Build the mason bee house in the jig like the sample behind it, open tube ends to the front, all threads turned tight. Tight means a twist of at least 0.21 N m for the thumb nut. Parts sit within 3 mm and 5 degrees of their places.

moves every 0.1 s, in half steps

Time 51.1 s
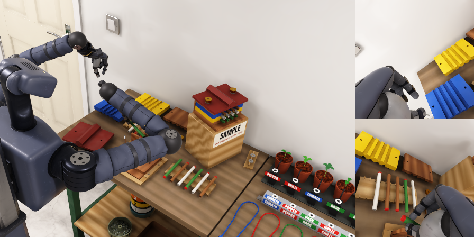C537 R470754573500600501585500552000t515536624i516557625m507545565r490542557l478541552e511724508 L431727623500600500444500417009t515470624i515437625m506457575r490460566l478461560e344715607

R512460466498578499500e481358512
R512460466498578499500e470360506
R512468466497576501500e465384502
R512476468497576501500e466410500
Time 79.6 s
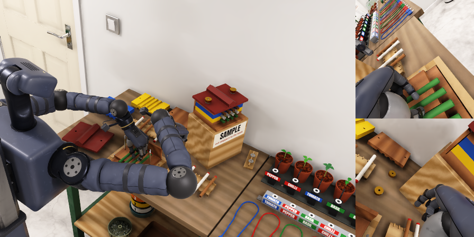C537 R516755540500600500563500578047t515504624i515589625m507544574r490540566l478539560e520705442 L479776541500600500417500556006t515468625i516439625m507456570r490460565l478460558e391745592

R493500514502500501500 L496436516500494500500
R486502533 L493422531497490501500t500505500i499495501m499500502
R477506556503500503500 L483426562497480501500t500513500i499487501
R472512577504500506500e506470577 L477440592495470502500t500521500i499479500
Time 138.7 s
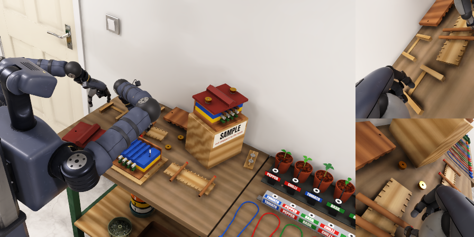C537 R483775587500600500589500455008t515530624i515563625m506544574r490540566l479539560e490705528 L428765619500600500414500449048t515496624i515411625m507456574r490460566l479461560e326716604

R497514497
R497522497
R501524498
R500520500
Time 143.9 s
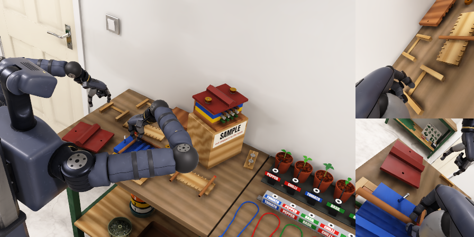C537 R477766560500600499418500558000t515536624i516557625m506545565r490542558l478541553e523711474 L428765619500600500414500449048t515496624i515411625m507456574r490460566l479461560e326716604

R501510503t500505499i501495499
R500506500t500502500i500498500
Rt500499500i500501500
Rt500498500i499502500
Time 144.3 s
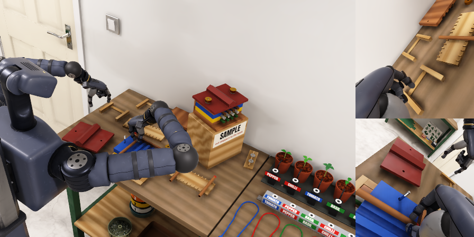C537 R477768560500600499418500558001t515535624i516558626m506545565r490542558l478541553e523712474 L428765619500600500414500449048t515496624i515411625m507456574r490460566l479461560e326716604

Rt501498499i500502499
Rt500498500
Rt500499500i500502500m500500502r500500502l500500502
Rt500499501i500503501r500498503l500500503
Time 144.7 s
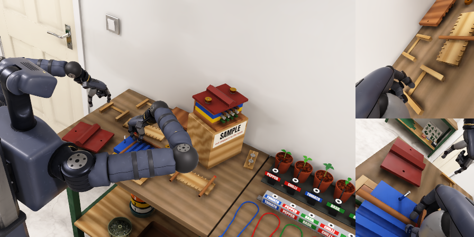C537 R477768560500600499418500558004t515533624i516559625m507545565r490542558l478541553e523712474 L428765619500600500414500449048t515496624i515411625m507456574r490460566l479461560e326716604

Rm500498505r500499506
Rt500499500m500499504l500500503
R500498500i499500500
R499482504502508501500m500500502r500500502
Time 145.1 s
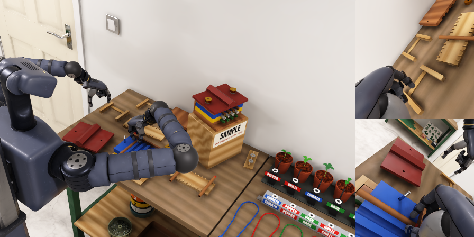C537 R477768560500600499418500558005t515532624i516562626m507544570r490540564l478540557e523712474 L428765619500600500414500449048t515496624i515411625m507456574r490460566l479461560e326716604

R499468508502520501500m500500502r500500502l500500501
R499464515500542500500m500500502e497464486
R499470521500562500500t500498500i500502499m500500502
R497480525500572500500m500500502l501499502
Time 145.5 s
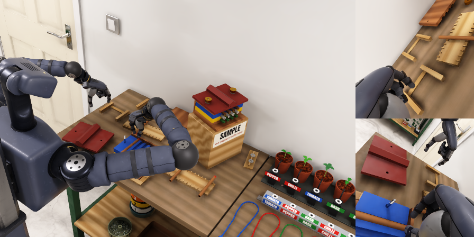C537 R477761563500600500438500579006t515532624i515562625m507544572r490540566l478540558e523705472 L428765619500600500414500449048t515496624i515411625m507456574r490460566l479461560e326717604

R497492526500576500500i500502500m500500502
R499498527500576500500l501499501
R499500527500576500500
R499502527500578500500e480462548
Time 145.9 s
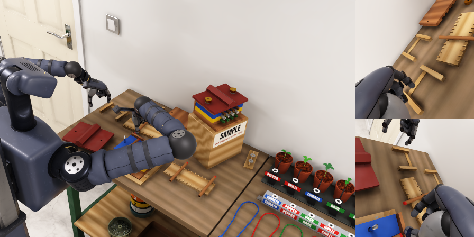C537 R477760569500600500489500599008t515530624i515564625m507544574r490540566l479539559e520697476 L428765619500600500414500449048t515496624i515411625m507456574r490460566l479461560e326716604

R498504529500580500500e475464561
R498504529502582501500 L500500500
R498506529500582500500
R498506529500580500500
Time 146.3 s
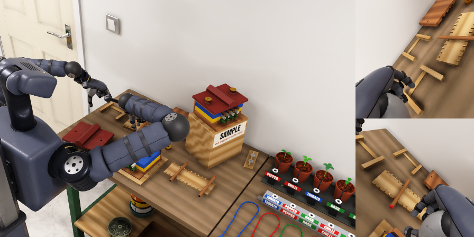C537 R476761575499600500546500589008t515530624i515564625m507544574r490540566l479539559e514691491 L428765619500600500414500449048t515496624i515411625m507456574r490460566l479461560e326716604

R498508529501580498500e450484588
R498508529501580498500e444486588
R498508529500580500500e444496584
R499510527500580500500e446508578
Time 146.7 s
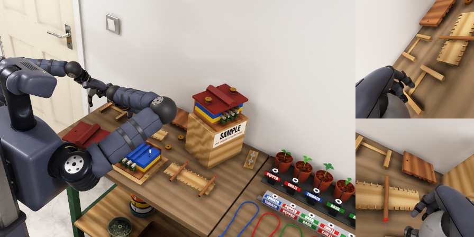C537 R476763581500600500588500548008t515530624i515564625m507544574r490540566l479539559e503689509 L428765619500600500414500449048t515496624i515411625m507456574r490460566l479461560e326716604

R499512527500580500500e445518574
R499514527500578500500e444526571
R499520527500578500500e443532567
R499528527500574500500
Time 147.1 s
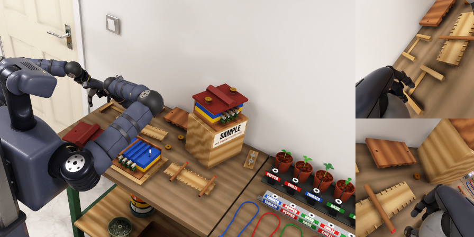C537 R476766587500600500600500491008t515530624i515564625m507544574r490540566l479539559e491694524 L428765619500600500414500449048t515496624i515411625m507456574r490460566l479461560e326716604

R499538525500568500500
R500540517500550500500
R501538509500526500500
R501524503500510500500
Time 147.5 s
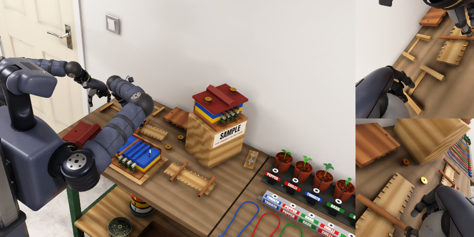C537 R475774591500600500590500456008t515530624i515564625m507544574r490540566l479539559e484704532 L428765619500600500414500449048t515496624i515411625m507456574r490460566l479461560e326716604

hold
hold
hold
R498506499
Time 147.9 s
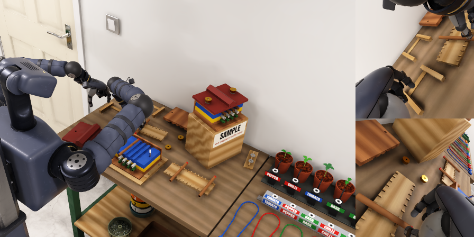C537 R475775591500600500589500454008t515530624i515564625m507544574r490540566l479539559e483705532 L428765619500600500414500449048t515496624i515411625m507456574r490460566l479461560e326716604

R497514497
R497520497
R498522499
R500520500
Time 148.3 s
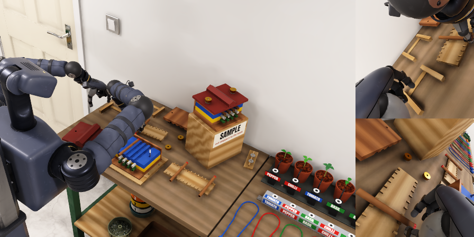C537 R475779590500600500589500454008t515530624i515564625m507544574r490540566l479539559e483707533 L428765619500600500414500449048t515496624i515411625m507456574r490460566l479461560e326716604

R500516500t500503500i500496500
R500508500t500504500i500495500
Rt500504500i500495500
Rt500504500i501494500
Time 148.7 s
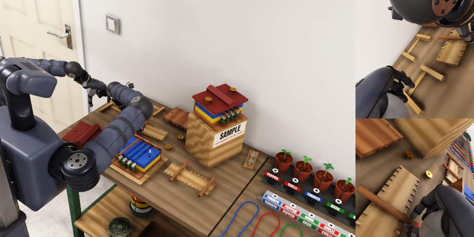C537 R475781590500600500589500454002t515534624i516559626m507544574r490540566l479539559e483708533 L428765619500600500414500449048t515496624i515411625m507456574r490460566l479461560e326716604

Rt500503500i501495500
Rt500502500i500497500
Rt500503499i500495498
Rt501507498i501492497m500500497r500500497l500500497
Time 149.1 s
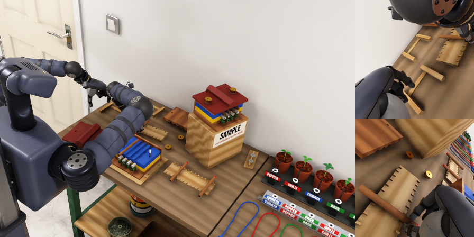C537 R475781590500600500589500454001t515535624i516557626m507544574r490540566l479539559e483708533 L428765619500600500414500449048t515496624i515411625m507456574r490460566l479461560e326716604

R501498498500496500500i501493497
R500486494500486500500t500508498i501492498m500500497r500500497
R502470488500474500500m500500497r500500497l501501498e518464481
R505454481500456500500m500500497l501501498e532448465
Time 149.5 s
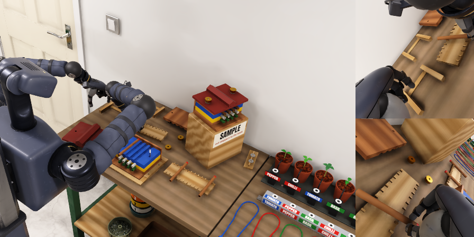C537 R475777589500600500595500468000t515535624i516556626m507544570r490540562l479540556e486705531 L428765619500600500414500449048t515496624i515411625m507456574r490460566l479461560e326716604

R505444474500438500500t501507498m500500497r500500497l500501498e545438448
R505440470500428500500e551436436
R505442468500424500500m500500497r500501498l500500498e553442426
R505446468500422500500e556454418
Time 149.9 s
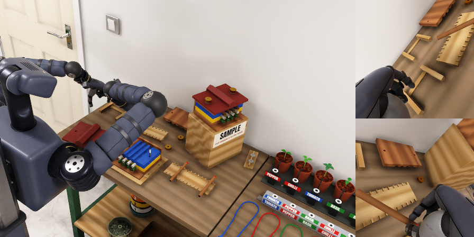C537 R476765582500600500598500521000t515535624i516556626m507544566r491541559l479540554e496692518 L428765619500600500414500449048t515496624i515411625m507456574r490460566l479461560e326716604

R504450467500420500500e556464412
R504454465500420500500m500501499r499501498l500501499
R506460466499422502500
R508466467497422501500
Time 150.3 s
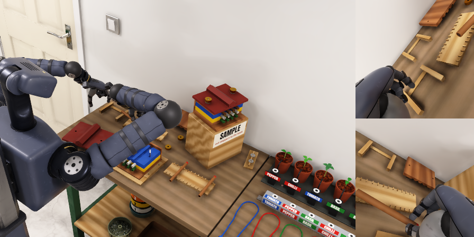C537 R477755575500600500570500571000t515535624i516556626m507545565r490542557l478541552e508687499 L428765619500600500414500449048t515496624i515411625m507456574r490460566l479461560e326716604

R507472469500422500500e546510404
R505480468500422500500e542518404
R504484467500420500500e534528412
R505490468500420500500e529536421
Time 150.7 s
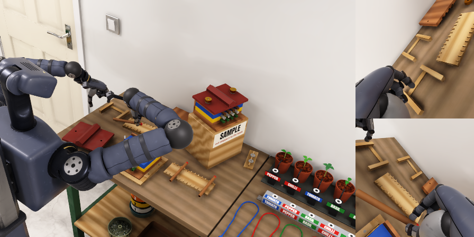C537 R478751568500600500519500598000t515535624i516556626m507545565r490542557l478541552e517691479 L428765619500600500414500449048t515496624i515411625m507456574r490460566l479461560e326716604

R507498469500420500500e524538434
R507506469500420500500
R505510468500420500500
R505518468500420500500
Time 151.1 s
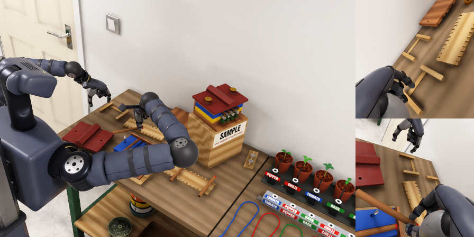C537 R480752562500600500462500592000t515535624i516556626m507545565r490542557l478541552e522699468 L428765619500600500414500449048t515496624i515411625m507456574r490460566l479461560e326716604

R505526468500422500500t502508498r500501500
R507538470500426500500
R505546474500434500500e505534508
R502546482500454500500
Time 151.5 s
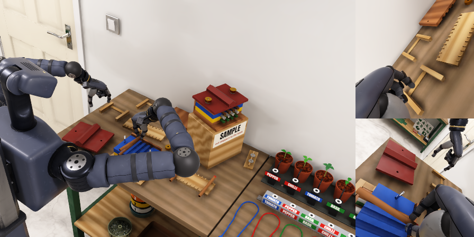C537 R481760556500600500422500562000t515535624i516556626m507545565r490543557l478541552e524709467 L428765619500600500414500449048t515496624i515411625m507456574r490460566l479461560e326716604

R500538489500476500500
R500520496500490500500
R500506500
hold
hold
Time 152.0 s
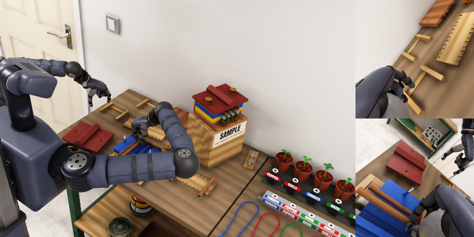C537 R481764555500600500418499557000t516535624i516556626m507545565r490543557l478541552e524711468 L428765619500600500414500449048t515496624i515411625m507456574r490460566l479461560e326716604

R501504503498500499500
R502506507
R504510508
R504510506
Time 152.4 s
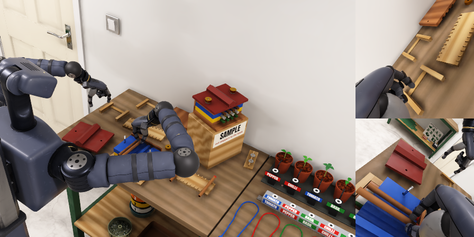C537 R481766556500600499417500557000t516535624i516556626m507545565r490543557l478541552e524712470 L428765619500600500414500449048t515496624i515411625m507456574r490460566l479461560e326716604

R503510503
R501510503t501506498i501495498
Rt500502499i500498499
Rt500499500i500501500
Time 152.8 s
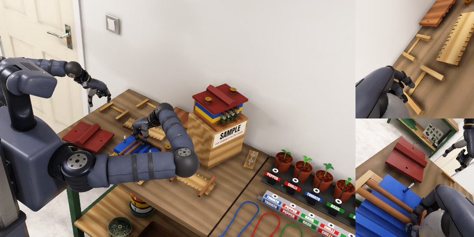C537 R482768557500600499418500557001t515535624i516557626m507545565r490543557l478541552e524713470 L428765619500600500414500449048t515496624i515411625m507456574r490460566l479461560e326716604

Rt500498500i500502500
Rt500497500i499503500
Rt500496500i499504500
Rt500498500i499505500m500500502r500500502l500500502
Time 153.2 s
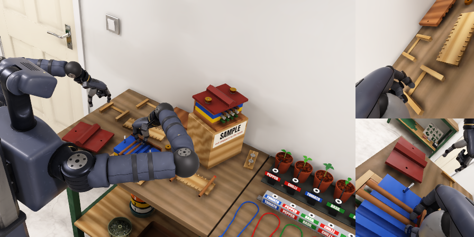C537 R482767557500600499418500557005t515532624i516559626m507545565r490543557l478541552e524713470 L428765619500600500414500449048t515496624i515411625m507456574r490460566l479461560e326716604

Ri500503500m500498504r500500503l500499504
Rt500501500m500499503r500498506
Rm499500502
R503498499m499500502l500500502
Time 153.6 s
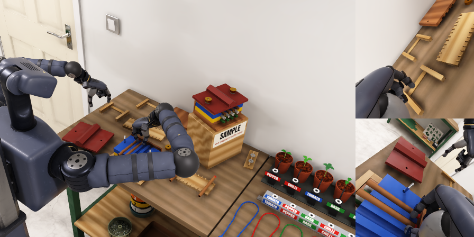C537 R482767557500600499418500557006t515532624i516562626m507544568r490541563l478540556e524713470 L428765619500600500414500449048t515496624i515411625m507456574r490460566l479461560e326716604

R509486493r500500502
R523472485499500502500m500500502r500500502
R547472464501498503500i500499500m500500502l501500501
R571482447502498505500t500498500i500501500m500500502e501508432
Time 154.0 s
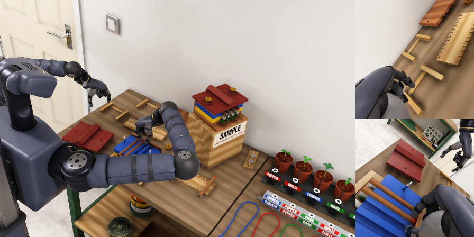C537 R487763553499600500417499556006t515532624i516563626m506544571r490541565l478540558e524713465 L428765619500600500414500449048t515496624i515411625m507456574r490460566l479461560e326716604

R587494436504500506500m500500502e498508425
R591502431504500506500m500500502l500499501
R590508431502498505500m500500502
R590512431502498505500
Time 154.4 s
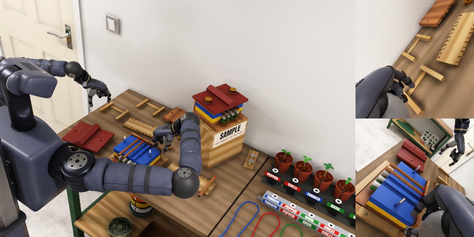C537 R506763539495600503417494555008t515530624i516564626m506543573r490541566l478540559e523716449 L428765619500600500414500449048t515496624i515411625m507456574r490460566l479461560e326716604

R588514430502498505500m500500501
R586516427504498506500l501500501
R583516424504498506500
R582518423504498506500
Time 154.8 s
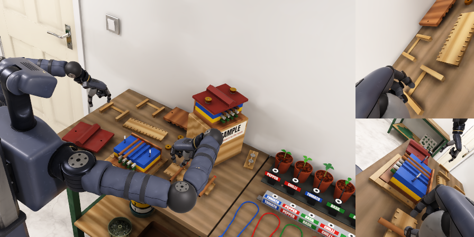C537 R525766524490599506417488554008t515530624i516564626m506543574r490541566l479539559e521719439 L428765619500600500414500449048t515496624i515411625m507456574r490460566l479461560e326716604

R580520421504498506500e491504478
R578522422504498506500e493502485
R571526424504500506500e497504490
R560528430502498505500
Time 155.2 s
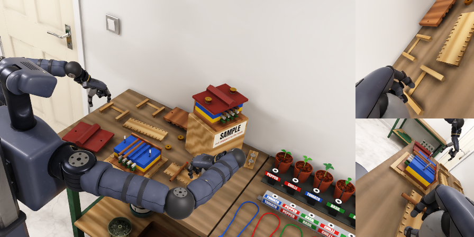C537 R541771507485598510417482553008t515530624i516564626m506543574r490541566l479539560e520720435 L428765619500600500414500449048t515496624i515411625m507456574r490460566l479461560e326716604

R542528449501498503500
R524524470501500503500
R510514489
hold
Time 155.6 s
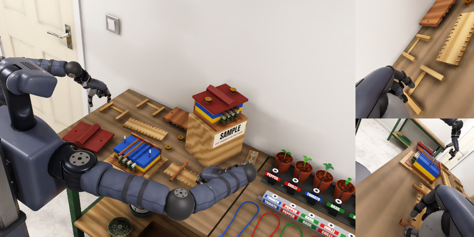C537 R547776500482598512417479552008t515530624i516564626m506543574r490541566l479539560e520722435 L428765619500600500414500449048t515496624i515411625m507456574r490460566l479461560e326716604

hold
hold
R495506502
R490514503
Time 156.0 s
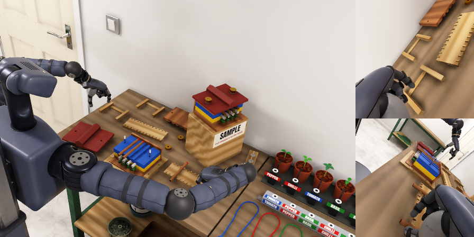C537 R547776500483598511417479552008t515530624i516564626m506543574r490541566l479539560e520722435 L428765619500600500414500449048t515496624i515411625m507456574r490460566l479461560e326716604

R490522503
R493526502
R496522500
R497516501
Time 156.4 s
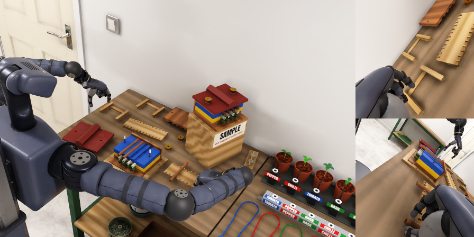C537 R546781500483598511417479552008t515530624i516564626m506543574r490541566l479539560e520723435 L428765619500600500414500449048t515496624i515411625m507456574r490460566l479461560e326716604

hold
R500502500
Rt500504500i500494500
Rt500505500i500493500
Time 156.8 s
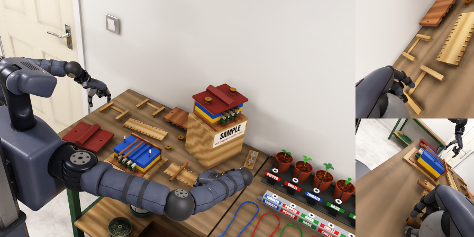C537 R545782500483598511417479552007t515531624i516563626m506543574r490541566l479539560e520723435 L428765619500600500414500449048t515496624i515411625m507456574r490460566l479461560e326716604

Rt500505500i501493500
Rt500505500i501493499
Rt500502499i501495498
Rt501507498i501492497m500500498r500500498l500500498
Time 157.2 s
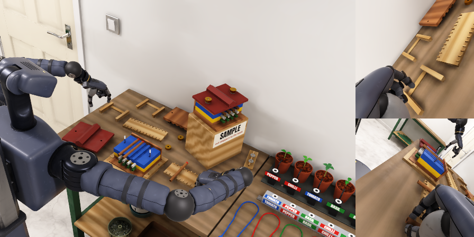C537 R545782500483598511417479552002t515533625i516557626m506543574r490541566l479539560e520723435 L428765619500600500414500449048t515496624i515411625m507456574r490460566l479461560e326716604

R497498501t501508497i501492497m500500497r500500497
R485490505498500499500t501509497m500500497l500500497
R469480508m500500497r500500497
R448468515499500497500m500500497r500500497l501501498
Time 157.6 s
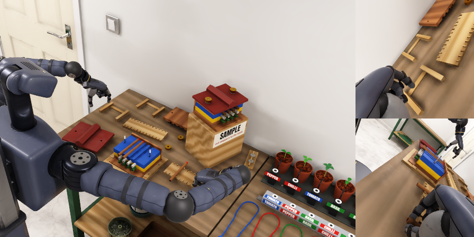C537 R542780501483598510417480552001t515534624i516556626m506544571r490540563l479540557e519722433 L429765619500600500414500449048t515496624i515411625m507456574r490460566l479461560e326716604

R431460519499500497500m500500497l501501498
R417456523499500497500m500500497r500500497l500501498
R411454527497502497500
R409454528497502497500m500500497r500501498l500500498
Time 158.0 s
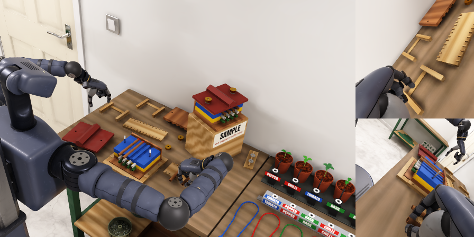C537 R526771506486599509417483553001t515534624i516556626m506544567r490540559l479541554e516721425 L428765619500600500414500449048t515496624i515411625m507456574r490460566l479461560e326716604

R409454528499500497500
R409456528500500496500
R408458530498502495500m500501499r500501499l500501499
R410460531497502497500
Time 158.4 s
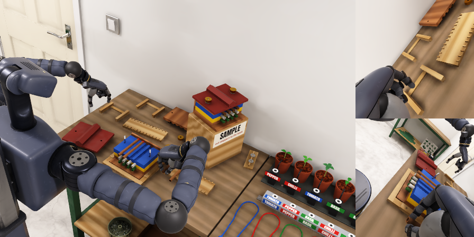C537 R506762512490599507417488554001t515534624i516556626m506544565r490541558l478541553e515720423 L428765619500600500414500449048t515496624i515411625m507456574r490460566l479461560e326716604

R409462533497502497500
R410466537496502494500
R410472541494502493500e521484546 Le501500498
R418488544494502493500e523480558
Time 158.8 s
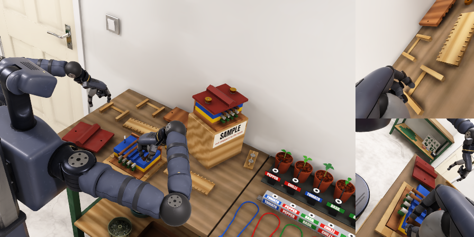C537 R487755520494600504417493555001t515534624i516556626m506545565r490542558l478542552e518718430 L428765619500600500414500449048t515496624i515411625m507456574r490460566l479461560e326716604

R431510543495502492500e522480561
R454538532496502492500
R477558521498500495500
R492556510
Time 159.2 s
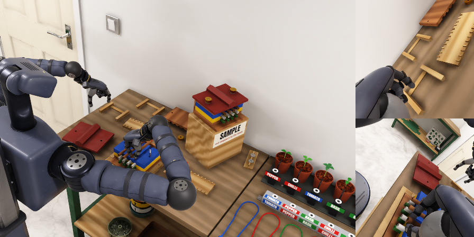C537 R476761527500600500417500556001t515534624i516556626m506545565r490542558l478542552e522716440 L428765619500600500414500449048t515496624i515411625m507456574r490460566l479461560e326716604

R499540504500500500500
R502520501
R500506500
hold
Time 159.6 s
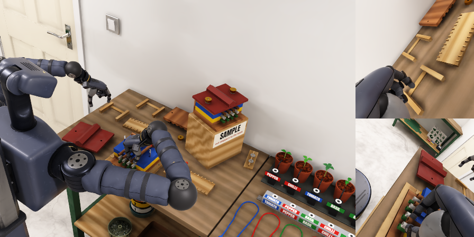C537 R476767527500600500417500556001t515534624i516556626m506545565r490542558l478542552e522718441 L428765619500600500414500449048t515496624i515411625m507456574r490460566l479461560e326716604

hold
R501504503501502498500
R502508505
R504510506
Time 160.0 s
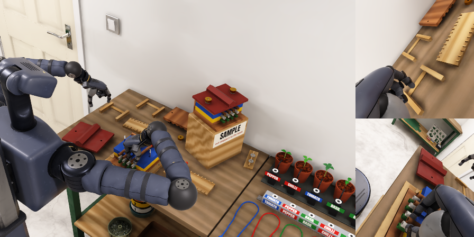C537 R477768528501600500418501557001t515534624i516556626m506545565r490542558l478542552e522718442 L428765619500600500414500449048t515496624i515411625m507456574r490460566l479461560e326716604

R504512506503500499500
R503512503
R500510500t501506499i501494499
Rt500502500i500498500
